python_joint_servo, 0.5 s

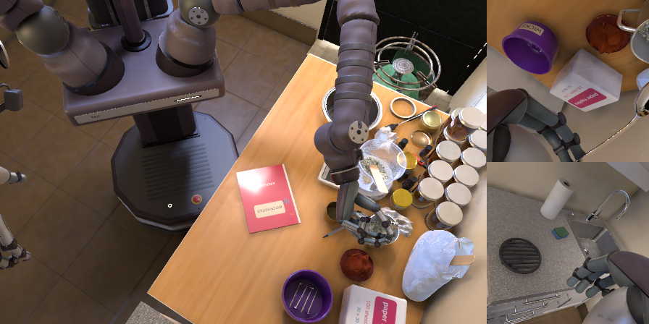R joints -17 3 3 107 -41 46 36, 578 -194 1257, 0 0 -100, 100 0 0, 114, tips 15 -24 137, 21 109 141, 4 109 141, -13 110 136, -28 111 118. L joints 70 50 64 102 34 -24 133, 708 475 1007, 85 53 0, -36 58 73, 0, tips 15 -35 139, 24 -48 141, 6 -47 140, -9 -37 58, -23 -36 52. Torso joints 587. Camera 851 97 1833, -43 12 -89, 25 97 1
right.servo_j([-0.300, 0.049, 0.051, 1.866, -0.707, 0.802, 0.626])
right.gripper.move(0.114)
right.move_thumb(0.015, -0.024, 0.137)
right.move_index(0.021, 0.109, 0.141)
right.move_middle(0.004, 0.109, 0.141)
right.move_ring(-0.013, 0.110, 0.136)
right.move_little(-0.028, 0.111, 0.118)
left.servo_j([1.227, 0.879, 1.125, 1.774, 0.596, -0.422, 2.330])
left.gripper.move(0.000)
left.move_thumb(0.015, -0.035, 0.139)
left.move_index(0.024, -0.048, 0.141)
left.move_middle(0.006, -0.047, 0.140)
left.move_ring(-0.009, -0.037, 0.058)
left.move_little(-0.023, -0.036, 0.052)
torso.move(0.587)

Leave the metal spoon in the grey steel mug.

right.servo_j([-0.300, 0.049, 0.052, 1.864, -0.705, 0.803, 0.625])
left.servo_j([1.238, 1.161, 1.120, 1.735, 0.312, -0.572, 2.392])
left.move_thumb(0.016, -0.051, 0.133)
left.move_index(0.022, -0.039, 0.137)
left.move_middle(0.006, -0.040, 0.136)
